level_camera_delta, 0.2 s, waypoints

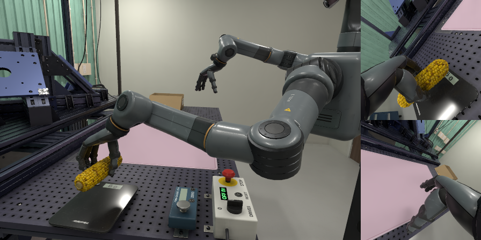R 134 114 1128, 0 100 0, -63 0 78, 96, tips 17 -13 122, 29 106 124, 6 107 125, -18 107 121. L -223 300 602, -5 99 -12, 94 1 -34, 43, tips 17 -13 124, 26 -72 125, 6 -73 125, -15 -73 121. Camera 410, 1 24 97, 100 -3 0

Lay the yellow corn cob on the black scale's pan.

R501500500 L489542460499495500485t502476496i499513497m500508498r500502500
